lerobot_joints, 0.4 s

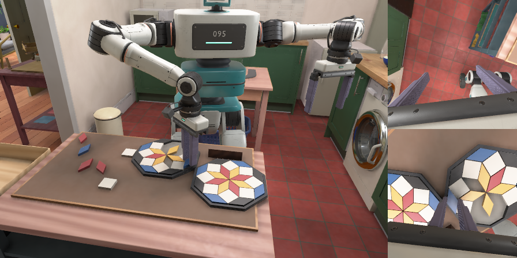R joints 98 31 -114 99 -86 69 -54, 457 -136 40, 0 0 -100, -87 -50 0, 28. L joints 116 81 -108 123 -82 95 -127, 350 360 166, 0 0 -100, 20 -98 0, 128. Torso joints 253. Base. Camera 1180 -199 545, -88 9 -48, 10 100 1
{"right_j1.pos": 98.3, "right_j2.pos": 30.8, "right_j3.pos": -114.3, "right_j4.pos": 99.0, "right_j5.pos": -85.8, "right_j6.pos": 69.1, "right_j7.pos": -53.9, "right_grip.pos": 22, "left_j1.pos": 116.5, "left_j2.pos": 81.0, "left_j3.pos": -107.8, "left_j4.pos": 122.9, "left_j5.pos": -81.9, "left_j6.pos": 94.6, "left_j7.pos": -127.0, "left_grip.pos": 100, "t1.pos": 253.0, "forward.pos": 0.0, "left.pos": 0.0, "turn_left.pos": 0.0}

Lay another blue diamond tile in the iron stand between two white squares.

{"right_j1.pos": 97.8, "right_j2.pos": 30.5, "right_j3.pos": -114.5, "right_j4.pos": 98.6, "right_j5.pos": -86.2, "right_j6.pos": 68.7, "right_j7.pos": -53.9, "right_grip.pos": 18, "left_j1.pos": 116.5, "left_j2.pos": 81.0, "left_j3.pos": -107.8, "left_j4.pos": 122.9, "left_j5.pos": -81.9, "left_j6.pos": 94.6, "left_j7.pos": -127.0, "left_grip.pos": 100, "t1.pos": 253.1, "forward.pos": -0.2, "left.pos": 0.1, "turn_left.pos": 0.0}
